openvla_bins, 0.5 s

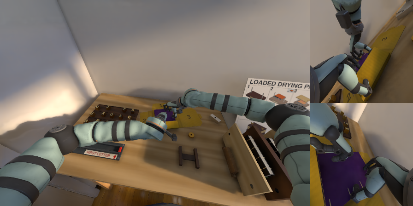R 86 70 634, -12 80 59, -62 -52 59, 31, tips 13 10 91, 13 70 91, 5 37 62. L 42 110 559, 4 54 84, -25 82 -52, 23, tips 14 -15 90, 14 -63 92, 5 -37 63. Base. Head -8 32. Camera 1318, 3 -73 -68

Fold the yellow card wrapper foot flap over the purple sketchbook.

128 128 128 128 128 128 94 128 128 128 129 127 129 128 128 128 125 123 147 123 128 128 71 128 128 128 128 128 128 128 128 128 128 128 128 128 128
